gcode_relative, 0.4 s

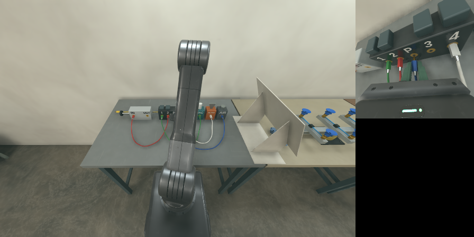R 571 28 54, 70 26 -66, 0 -93 -36, 15. Base. Head 0 45. Camera -86 0 707, 71 0 -71, 0 -100 0

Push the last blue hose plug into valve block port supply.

G91 G1 X15.5 Y0.4 Z0.9 A0.0 B0.0 C0.0 S0.0
M100 (base) -0.2 0.0 0.0
